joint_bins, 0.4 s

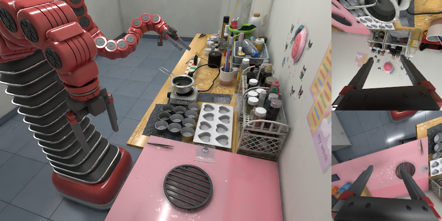R joints 66 34 -25 5 11 -40 10, 614 -431 326, 0 0 -100, 37 93 0, 80. L joints 61 6 -27 29 15 -39 -44, 639 326 267, 82 -41 -40, 28 90 -33, 80. Torso joints 727. Camera 912 -729 706, -28 73 -62, 95 32 -5

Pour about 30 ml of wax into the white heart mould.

142 127 128 130 124 127 127 255 127 123 169 134 215 126 111 255 128
